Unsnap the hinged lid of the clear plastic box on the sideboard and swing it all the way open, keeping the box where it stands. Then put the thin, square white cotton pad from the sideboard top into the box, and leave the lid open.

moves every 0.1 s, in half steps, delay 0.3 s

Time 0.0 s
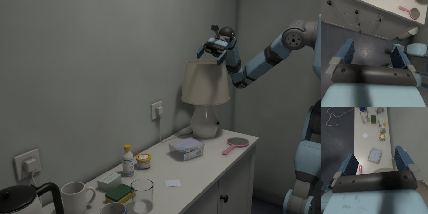C517 R557551592442556440420474554094e620595680 L639587465439566543554495584094e750608467

hold
R500496500 L500496500
R500482500e500482500 L500484500e500482500
R500466500e502466500 L500466500e500464500
R500454500e500456500 L502454500e500456500
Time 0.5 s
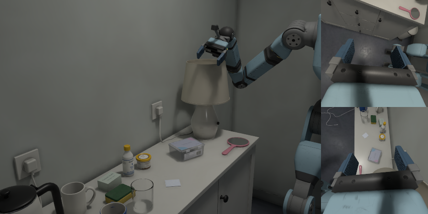C517 R557551592442556440420474554094e620595680 L639586465439566543554495584094e750608467

R500448500e492452499 L502448500e498454498
R500452500e494454501 L500450500e498456498
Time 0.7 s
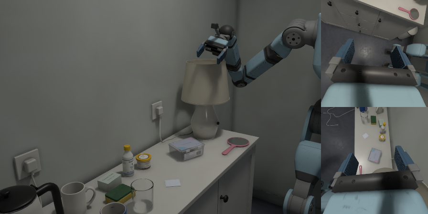C517 R557548591442556440420474554094e620594680 L638584465439566543554495584094e749606467

R500458500e498458500 L498458500e500458498
R500462500e502462500 L498464500e500460500
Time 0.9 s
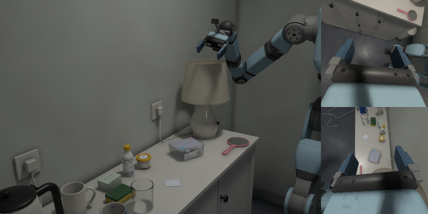C517 R557543592442556440420474554094e620589680 L639578465439566543554495584094e749601467

R500458500e500460500 L500460500e500460500
R500462500e502462500 L502462500e500462502
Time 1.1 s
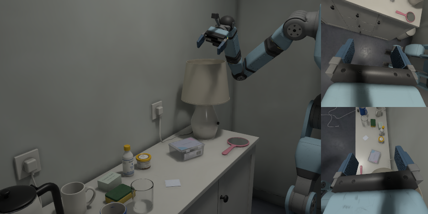C517 R557538592442556440420474554094e619583680 L639573465439566543554495584094e749596467

R500476500e512470500 L500474500e505466503
R500492500
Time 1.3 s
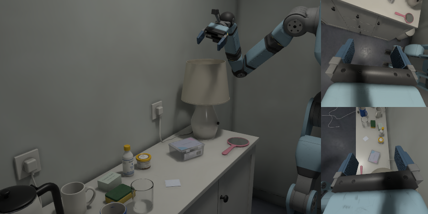C517 R557533592442556440420474554094e619579680 L639568465439566543554495584094e749592467

hold
hold
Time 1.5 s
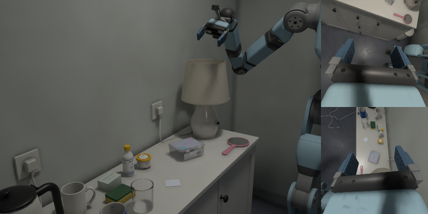C517 R557529592442556440420474554094e619575680 L639564465439566543554495584094e749587467

hold
hold
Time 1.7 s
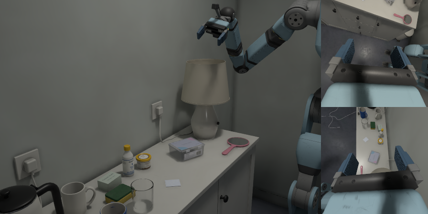C517 R557529592442556440420474554094e621573680 L639564465439566543554495584094e750585467

R506506489488500502500
R512514478475498506500
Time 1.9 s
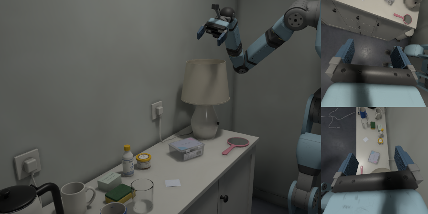C517 R557529592442556440420474554094e621573680 L639564465439566543554495584094e750585467

R515520471467498508500
R515522469463500511500
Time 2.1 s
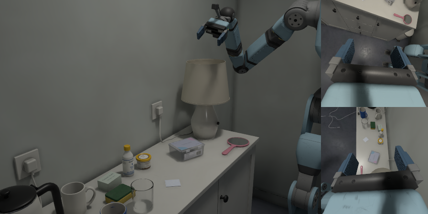C517 R557529591442555440420475554094e621573680 L639564465439566543554495584094e750585467

R515522469461502511500
R513522469461502511500
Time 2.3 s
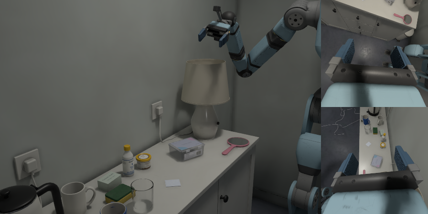C517 R559532587441544432420480557094e629582676 L639564465439566543554495584094e750585467

R511522472462504513500
R512522474462506513500
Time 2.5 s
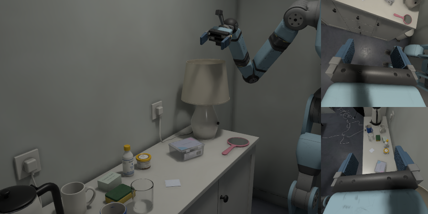C517 R560533585439534428421484559094e633586673 L639564465439566543554495584094e750585467

R510522476461506511500
R508522478463508511500
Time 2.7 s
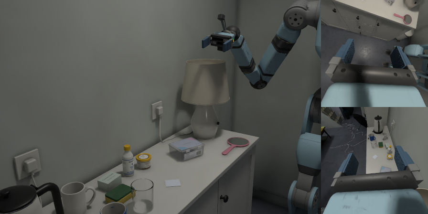C517 R561536581438520425422489562094e642593666 L639564465439566543554495584094e750585467

R507524481464510513500
R505524481464510513500
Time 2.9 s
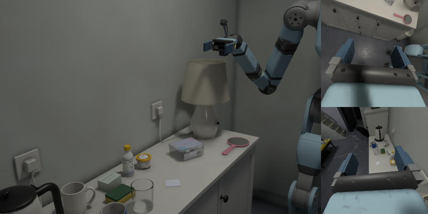C517 R563539578435502424424497565094e657602655 L639564465439566543554495584094e750585467

R501524484463512509500
R497524484463512509500
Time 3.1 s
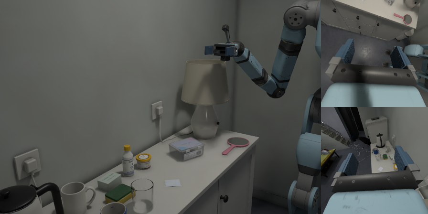C517 R563541576433492427426501568094e662604652 L639564465439566543554495584094e750585467

R494526487463512509500
R490528492465514506500 L500500500
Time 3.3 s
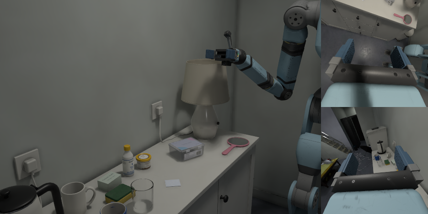C517 R564543574430479431429508570094e670605647 L639564465439566543554495584094e750585467

R485530495464516502500e482492525
R481530495464518502500e479498508
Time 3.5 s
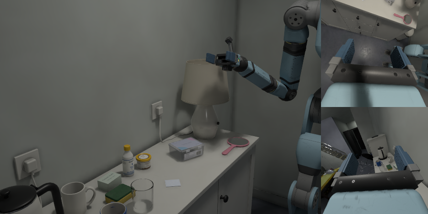C517 R563546572428468439432516572094e674606644 L639564465439566543554495584094e750585467

R477532496464518500500
R471534499465516498500
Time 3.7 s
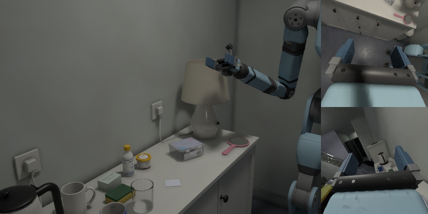C517 R562549572425458448436525573094e674605649 L639564465439566543554495584094e750585467

R466536502465516498500
R462538505465518496500
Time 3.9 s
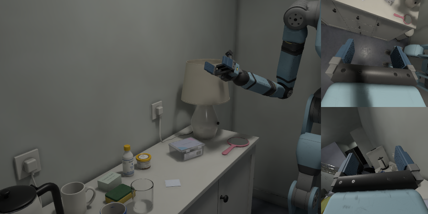C517 R560553571422451460441534573094e671604650 L639564465439566543554495584094e750585467

R460540505464518494500
R460540503464518494500
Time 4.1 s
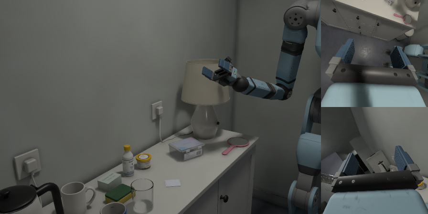C517 R556557571420447471445545571094e669605647 L639564465439566543554495584094e750585467

R458542505465520496500
R457544508466520494500
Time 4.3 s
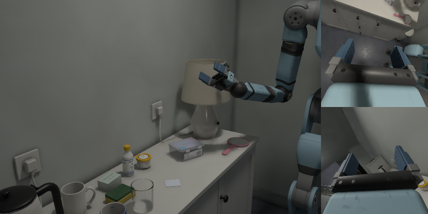C517 R551562572417445488452558566094e667608638 L639564465439566543554495584094e750585467

R457546508466518492500
R461546507466518494500
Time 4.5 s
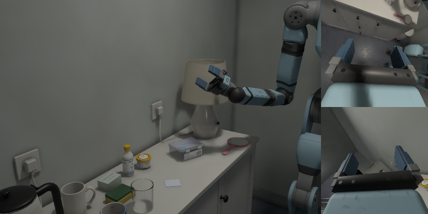C517 R547566572416446498456565562094e666609634 L639564465439566543554495584094e750585467

R463548507466520492500
R465546508465520488500
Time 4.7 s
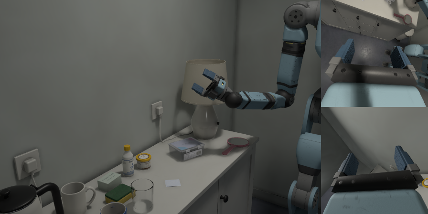C517 R543571573415448511463574556094e664610626 L639564465439566543554495584094e750585467

R469544508467520486500
R473542507469518485500e496494418
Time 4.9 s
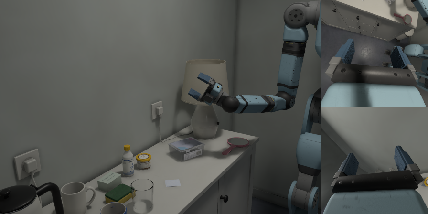C517 R538576574415452524468581549094e661610619 L639564465439566543554495584094e750585467

R479542506469518483500e494492430
R483540505468518481500e482492454
